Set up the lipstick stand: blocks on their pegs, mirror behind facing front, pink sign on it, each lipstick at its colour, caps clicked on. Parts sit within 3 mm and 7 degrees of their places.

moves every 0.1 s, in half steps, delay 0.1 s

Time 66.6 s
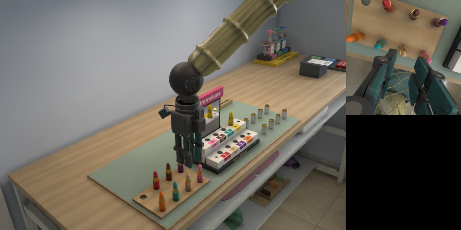C526 R507628443500600501568499573030e599500466

R477526461e464514479
R486520478
R493514490
hold
hold
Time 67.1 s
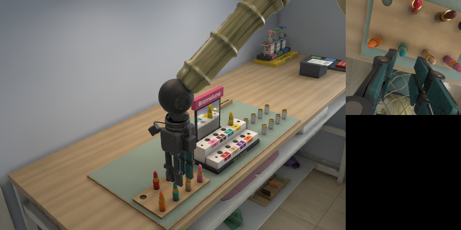C526 R502634436500600501568500573030e593502462

hold
R499512499
R497526497
R497540494
R497546494
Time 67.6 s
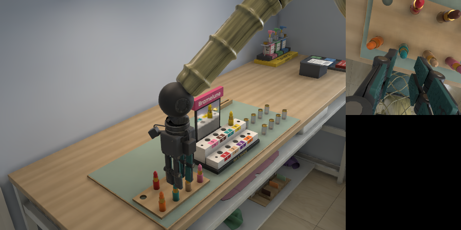C526 R502637436500600500568500573030e590504462

R497546497
R499542499
R500534500e482516504
R501522499
R501510499
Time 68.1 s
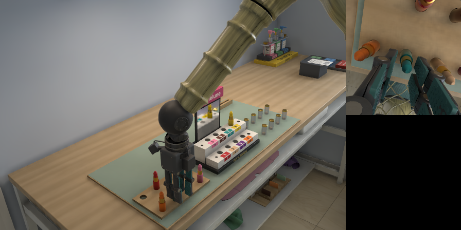C526 R501648435500600500568500573030e584508461

hold
R500500500
hold
R500500500500500500470
hold
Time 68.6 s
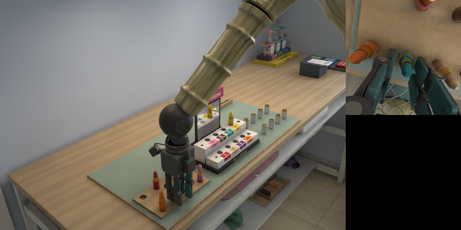C526 R501649435500600500568500573029e584509461

hold
hold
R500496500
R500482500
R501464501
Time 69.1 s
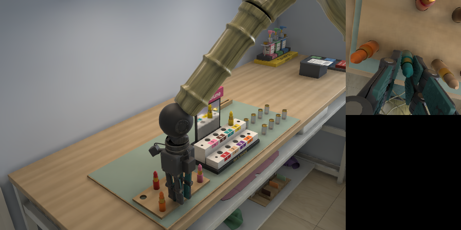C526 R501648435500600500568500573017e585508461

R506440508
R510424518
R523420537e565470530
R533426555
R543442570
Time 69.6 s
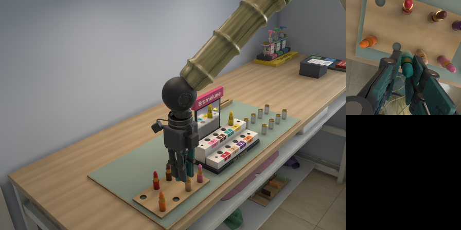C526 R506630442499600501568500573017e599500467

R548454580
R550468586e573492552
R553478589e571498553
R556488591e567500549
R555492590e564504546
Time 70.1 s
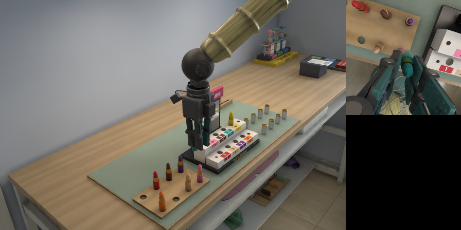C526 R520621466499600500568501573017e619498480

R553498589e563506545
R555504590e560510542
R553508591e558512540
R555510590e557516539
R552514584e551516536
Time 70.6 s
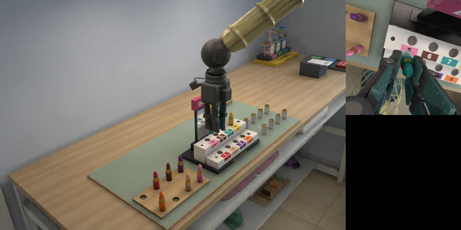C526 R534622490499600500568500573017e636501492

R547518577e544518535
R537522565
R529522551
R519518532
R511514517
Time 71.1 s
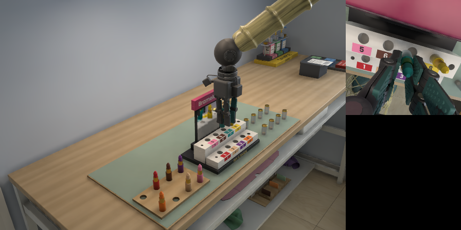C526 R544628506500600500568500573017e645505499

R504508507
hold
hold
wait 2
R499506499501500499500
R499514499
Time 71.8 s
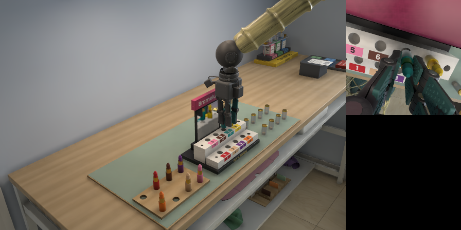C526 R545629507500600501568500573017e644506499

R499522499
R500524500e489510509
R500520500e492510509
R500514500e494506506
R501508499e496504501
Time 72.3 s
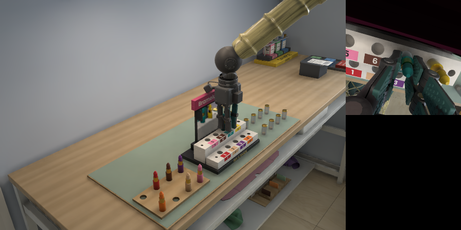C526 R544634507500600501568499573017e642507501

hold
hold
hold
R499500499500500500512
hold
